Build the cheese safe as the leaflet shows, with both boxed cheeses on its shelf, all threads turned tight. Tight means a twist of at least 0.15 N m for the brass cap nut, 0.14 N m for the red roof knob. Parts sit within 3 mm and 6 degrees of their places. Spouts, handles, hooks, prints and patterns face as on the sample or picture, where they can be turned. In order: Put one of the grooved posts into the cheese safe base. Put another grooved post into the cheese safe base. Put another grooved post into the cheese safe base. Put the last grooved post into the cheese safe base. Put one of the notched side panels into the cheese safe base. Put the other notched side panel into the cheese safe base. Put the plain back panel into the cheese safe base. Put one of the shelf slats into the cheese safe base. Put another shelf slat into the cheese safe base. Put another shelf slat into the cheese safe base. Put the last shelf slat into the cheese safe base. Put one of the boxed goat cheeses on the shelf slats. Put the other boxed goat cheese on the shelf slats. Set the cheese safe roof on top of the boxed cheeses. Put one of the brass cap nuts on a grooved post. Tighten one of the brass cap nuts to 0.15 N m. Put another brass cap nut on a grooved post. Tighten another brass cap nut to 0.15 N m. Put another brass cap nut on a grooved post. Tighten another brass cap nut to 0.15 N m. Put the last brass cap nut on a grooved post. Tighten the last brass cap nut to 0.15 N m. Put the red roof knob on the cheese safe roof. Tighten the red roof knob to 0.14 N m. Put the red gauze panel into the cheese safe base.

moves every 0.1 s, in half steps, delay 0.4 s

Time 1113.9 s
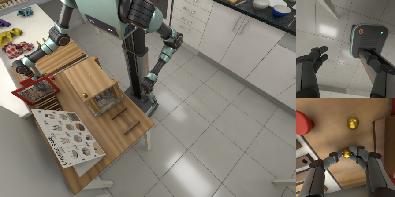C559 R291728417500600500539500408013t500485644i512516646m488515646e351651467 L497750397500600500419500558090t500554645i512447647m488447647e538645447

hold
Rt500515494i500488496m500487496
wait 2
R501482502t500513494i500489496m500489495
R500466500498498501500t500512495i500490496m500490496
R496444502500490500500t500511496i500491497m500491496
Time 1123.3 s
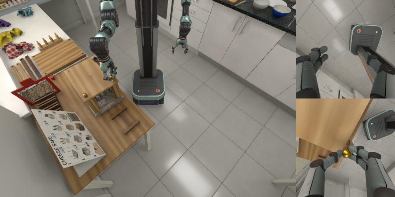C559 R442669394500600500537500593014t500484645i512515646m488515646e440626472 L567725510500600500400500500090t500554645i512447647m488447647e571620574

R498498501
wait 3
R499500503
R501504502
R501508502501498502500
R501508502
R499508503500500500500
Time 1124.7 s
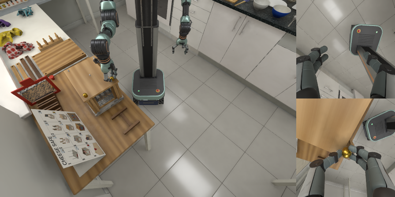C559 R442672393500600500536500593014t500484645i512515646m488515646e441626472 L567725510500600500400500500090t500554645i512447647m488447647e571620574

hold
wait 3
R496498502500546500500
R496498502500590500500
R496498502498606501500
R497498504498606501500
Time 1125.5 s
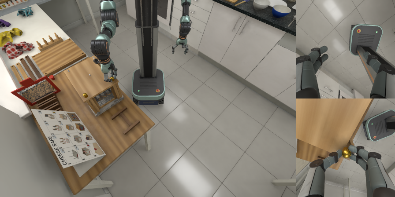C559 R442672393500600500536500593014t500484645i512515646m488515646e440626472 L567725510500600500400500500090t500554645i512447647m488447647e571620574

R497498504500608500500t500511496i500491497m500490497
R497498504500610500500
R497498504500608500500
R497500504500608500500
R497500504500606500500
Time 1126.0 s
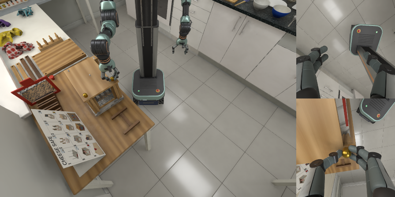C559 R442672394499600500589501546014t500484645i512515646m488515646e440626472 L567725510500600500400500500090t500554645i512447647m488447647e571620574

R497498504500610500500
R497498504500608500500t500510496i500492497m500492497
R499500503500606500500
R499500503500608500500t500509496
R499498503500608500500
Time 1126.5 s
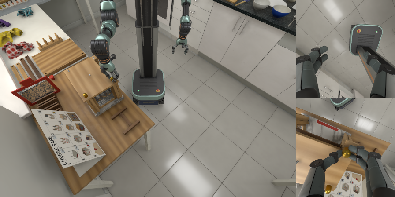C559 R442672394500600500586500448014t500485645i512515646m488515646e440626472 L567725510500600500400500500090t500554645i512447647m488447647e571620574

R499498503500608500500t500510496
R499500503500608500500t500511496
R499500503500608500500i500491497m500492497
R499498503500608500500t500512495
R498500501500610500500
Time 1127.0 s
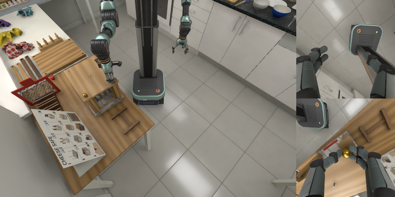C559 R442672394500600500501500400014t500484645i512515646m488515646e440626473 L567725510500600500400500500090t500554645i512447647m488447647e571620574

R498500501500606500500
R498498501500608500500
R498498501500608500500
R498500501500606500500
R497500499500606500500
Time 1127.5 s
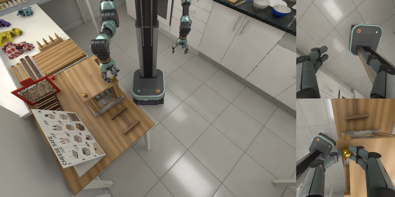C559 R443672394501600500415501447014t500484645i512515646m488514646e440626473 L567725509500600500400500500090t500554645i512447647m488447647e571620574

R497498499500610500500
R497498499500608500500
R496500500500608500500
R496500502500598500500
R496498502500564500500
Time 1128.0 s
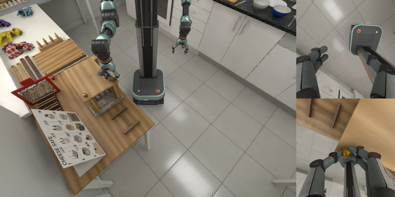C559 R443672394500600500410500544014t500484645i512515646m488515646e441626473 L567725510500600500400500500090t500554645i512447647m488447647e571620574

hold
R498500501500504500500
hold
hold
R498498501500492500500t500509497i500494498m500493498
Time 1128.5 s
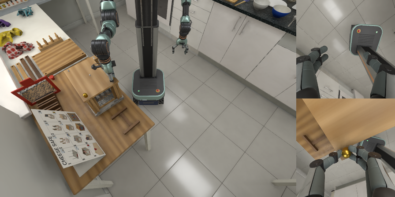C559 R443672393500600500476500597014t500484645i512515646m488515646e441626472 L567725510500600500400500500090t500554645i512447647m488447647e571620574

R499498503500478500500t500503499i500498499m500498499
R499498503500444500500t500499500i500501500m500501500
R499498503500410500500t500498500i500502500m500502500
R500498504499392498500t500497500i500503500m500503500
R500498504499388498500t500496500i500504500m500504500
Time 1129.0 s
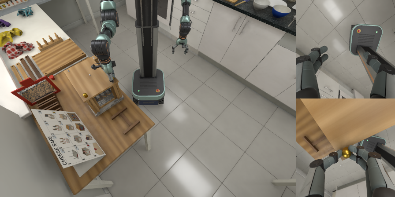C559 R443672393500600500473500596014t500484645i512515646m488515646e441626472 L567725510500600500400500500090t500554645i512447647m488447647e571620574

R500498504500392500500t500495500i500505500m500506500
R500498504500388500500i500504500
R500498504500388500500t500497500
R500498504500392500500i500502500
R500498504500390500500
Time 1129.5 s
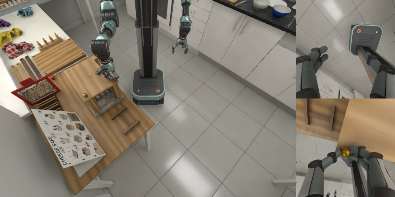C559 R443672394500600500409500541023t500480645i512519646m488519646e441626472 L567725510500600500400500500090t500554645i512447647m488447647e571620574

R497498504500390500500
R497498504499390498500
R497498504499390498500
R497500504500388500500
R496500502500390500500
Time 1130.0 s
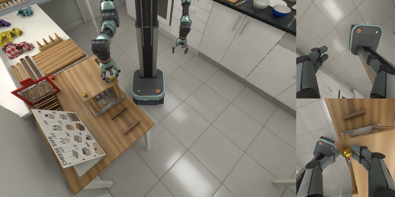C559 R443672394500600500418500442030t500476645i512523646m488523646e441626473 L567725510500600500400500500090t500554645i512447647m488447647e571620574

R496498502500390500500
R496496502500390500500
R498498501500390500500
R498498501500388500500
R498498501500390500500
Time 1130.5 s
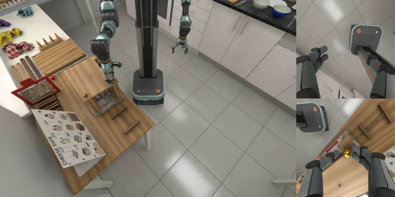C559 R442672395500600500508500400030t500476645i512523646m488523646e440627473 L567725510500600500400500500090t500554645i512447647m488447647e571620574

R497498499500388500500
R497498499500390500500
R500498500500392500500
R500498500500392500500
R500498500499392498500
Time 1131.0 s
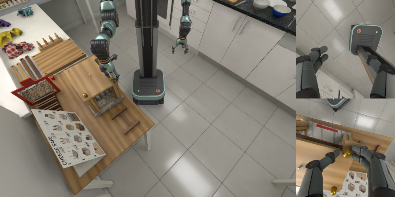C559 R442672394500600501590500457030t500476645i512523646m488523646e440626473 L567725510500600500400500500090t500554645i512447647m488447647e571620574

R500498500499390498500
R500498500500392500500
R503498501498390501500
R503498501500396500500
R502498504500434500500
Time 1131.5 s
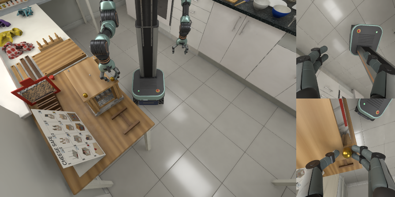C559 R442672394500600500584500555030t500476645i512523646m488523646e440626472 L567725510500600500400500500090t500554645i512447647m488447647e571620574

R499498503500476500500
R499500503
hold
Rt500504500i500497500m500496500
R499496503500504500500i500496500
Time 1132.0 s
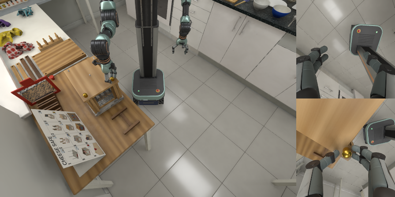C559 R442672393500600500519500598030t500476645i512523646m488523646e440626472 L567725510500600500400500500090t500554645i512447647m488447647e571620574

R498494501500506500500t500504500m500496500
Rt500504500i500496500m500496500
Rt500504500i500496500m500496500
Rt500504500i500496500m500496500
R499498503500508500500t500501500i500501500m500499500
R499500503500546500500t500505498i500497499m500495498
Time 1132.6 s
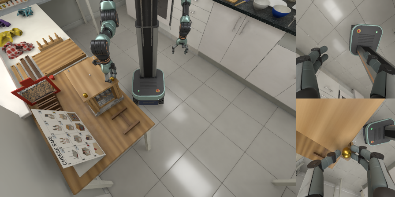C559 R442672393500600500521500598024t500480645i512520646m488520646e440626472 L567725510500600500400500500090t500554645i512447647m488447647e571620574

R498500501498588501500t500510495i500493497m500491496
R497498504498606501500t500513494i500491497m500489496
R497498504500610500500t500511495
R497496504499608498500t500512495i500491497m500488496
R499496503500610500500i500491497
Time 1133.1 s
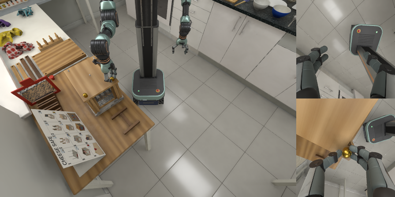C559 R442672393500600500536500593017t500483645i512517646m488518647e440626472 L567725510500600500400500500090t500554645i512447647m488447647e571620574

R499496503500610500500t500512495
R499496503498612501500t500513495i500490497m500488496
R499496503498612501500t500515493i500489496m500486495
R499496503500612500500t500517492i500487495m500485494
R498496501500610500500
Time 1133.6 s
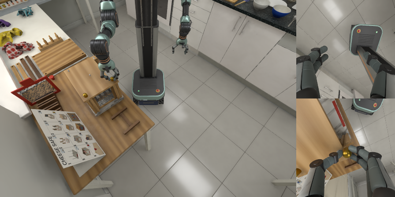C559 R442672394500600500598500519013t500486644i512515645m488517646e440626472 L567725510500600500400500500090t500554645i512447647m488447647e571620574

R498496501500610500500
R498496501498610501500t500516493i500488496m500486495
R498496501498610501500
R498496501500612500500
R498496501500608500500t500515493i500490496m500488495
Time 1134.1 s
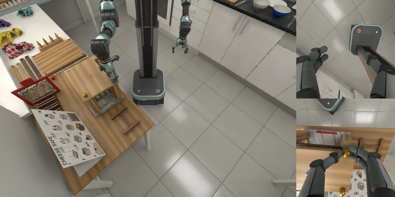C559 R442672395500600501565501424013t500486644i512514645m488516646e440626473 L567725510500600500400500500090t500554645i512447647m488447647e571620574

R498496501500610500500t500515494m500488496
R498496501500612500500t500514494i500491496m500489496
R498496501500610500500
R498496501500608500500t500513494i500492496
R498496501500612500500i500492497m500490496
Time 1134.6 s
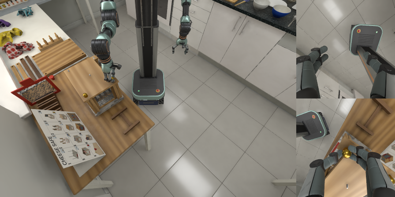C559 R443672394500600500468501405013t500485644i512514646m488516646e441626473 L567725509500600500400500500090t500554645i512447647m488447647e571620574

R497496499500612500500
R496496500501612502500t500512495i500493497
R496496502501612502500t500510496i500494498m500492497
R496496502498612501500i500495498
R496496502498610501500t500512495i500493498m500491497
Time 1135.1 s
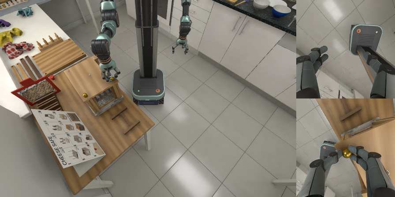C559 R443672394501600500402501479013t500485644i512514645m488516646e441626473 L567725509500600500400500500090t500554645i512447647m488447647e571620574

R496496502500612500500t500509496i500495498m500493497
R496496502500604500500t500510496m500492497
R496496502500564500500t500509497m500493498
R499496503500524500500
hold
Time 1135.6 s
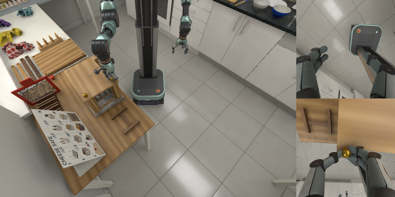C559 R443672393500600500433500574014t500485645i512514645m488516646e441626472 L567725509500600500400500500090t500554645i512447647m488447647e571620574

hold
Ri500495498
Rt500508496
Rt500508497
R500496504t500507497i500496499
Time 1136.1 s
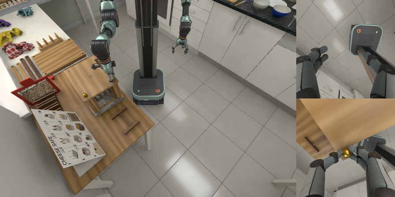C559 R443672393500600500476500597014t500485645i512515646m488517646e441626472 L567725510500600500400500500090t500554645i512447647m488447647e571620574

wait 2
R500494504500492500500t500504499i500498499m500497499
R500494504500478500500t500501500i500500499m500501500
R502496504500444500500t500499500i500502500m500502500
R502496504500412500500t500498499i500503500m500503500
R500496504500394500500t500497499i500504500m500504500
R500498504499390498500t500494500i500505500m500505500
R500500504499390498500
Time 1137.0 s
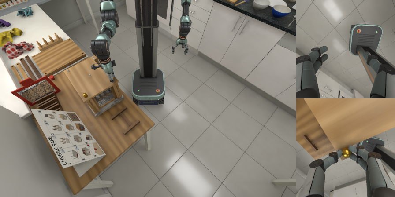C559 R443672393500600500468500595016t500483645i512515646m488517646e441626472 L567725509500600500400500500090t500554645i512447647m488447647e571620574

R500500504500392500500i500503501
R500498504500390500500
R500498504500392500500t500499500i500502500
R497498504500392500500i500501500
R497498504500392500500
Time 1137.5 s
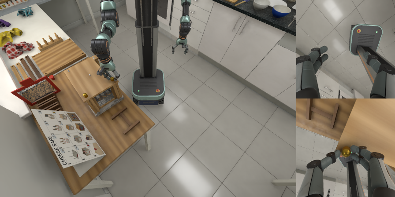C559 R443672394501600500405501531027t500478645i512521646m488522647e441626473 L567725510500600500400500500090t500554645i512447647m488447647e571620574

R497498504500390500500
R497498504500390500500
R497498504500390500500
R497498504500392500500
R496498502500392500500
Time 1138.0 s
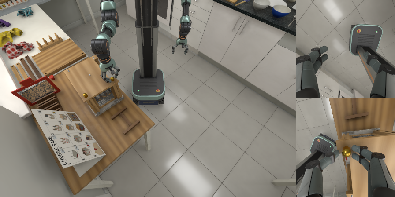C559 R443672394500600500425500434030t500476645i512523646m488523647e441626473 L567725510500600500400500500090t500554645i512447647m488447647e571620574

R496498502500390500500
R496498502500388500500
R498498501500390500500
R497498499500392500500
R497498499500392500500
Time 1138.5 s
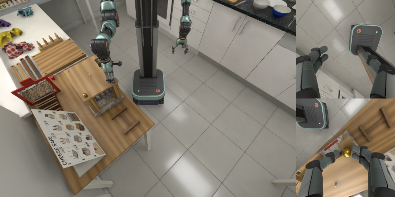C559 R442672395500600500518500402030t500476645i512523646m488523647e441627473 L567725510500600500400500500090t500554645i512447647m488447647e571620574

R500498500500390500500
R500498500500390500500
R500498500500390500500
R500498500500388500500
R500498500500392500500
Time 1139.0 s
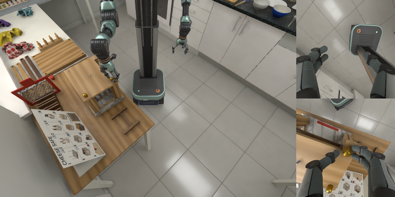C559 R442672394499600500594501465030t500476645i512523646m488523647e440626473 L567725510500600500400500500090t500554645i512447647m488447647e571620574

R500498500500392500500
R503498501500390500500
R503498501500400500500
R501498502500438500500
R499498503500478500500
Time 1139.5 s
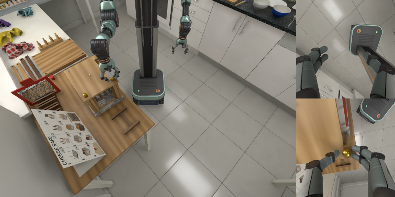C559 R442672394500600500578500563030t500476645i512523646m488523647e440626472 L567725510500600500400500500090t500554645i512447647m488447647e571620574

hold
hold
hold
hold
hold
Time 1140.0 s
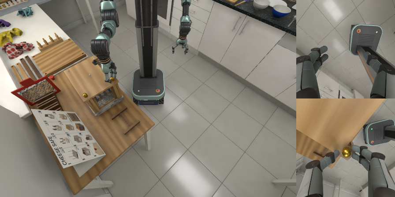C559 R442672393500600500519500598030t500476645i512523646m488523647e441626472 L567725510500600500400500500090t500554645i512447647m488447647e571620574

R498500501
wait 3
R501498502500504500500t500504500i500495500m500495500
R501500502500506500500
Rt500504500i500495500m500495500
Rt500504500i500495500m500495500
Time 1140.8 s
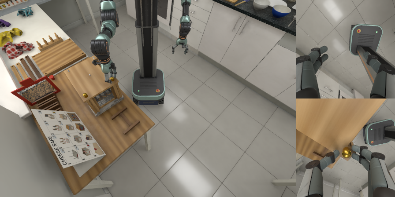C559 R442672393500600500519500598030t500476645i512523646m488523647e440626472 L567725510500600500400500500090t500554645i512447647m488447647e571620574

Rt500504500i500496500m500496500
R499498503500508500500t500500501i500499500m500499500
R498498501500546500500t500504498i500496498m500496498
R496500502500588500500t500511495i500491496m500491496
R496498502498608501500t500515493i500489495m500488495
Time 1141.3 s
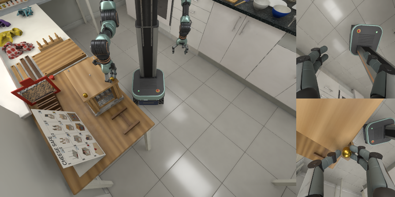C559 R442672393500600500522500598020t500481645i512518647m488518647e441626472 L567725510500600500400500500090t500554645i512447647m488447647e571620574

R497498504498610501500t500515493i500488495m500486494
R497498504500610500500t500517492i500486495m500484494
R497496504499608498500t500518492m500484494
R497496504500610500500t500519491i500484494m500483493
R497496504500612500500
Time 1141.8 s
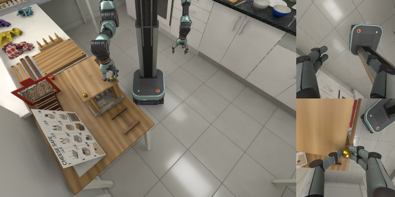C559 R442672394499600500569500572014t500485644i512515645m488516646e440626472 L567725510500600500400500500090t500554645i512447647m488447647e571620574

R500496504500610500500t500518492i500485494
R500496504498610501500
R499496503500608500500t500517492i500486494m500484494
R500496504500610500500
R500496504500610500500t500516493i500487495m500485495
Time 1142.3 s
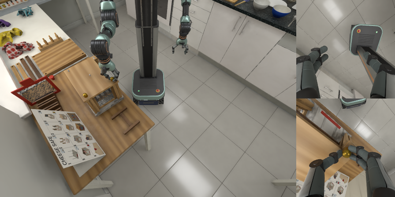C559 R442672394500600501597500477013t500485644i512514646m488515646e440626472 L567725510500600500400500500090t500554645i512447647m488447647e571620574

R499496503500610500500m500486494
R499496503500612500500t500515493
R501496502500612500500
R501498502500610500500t500514494i500488496m500487495
R501496502500612500500
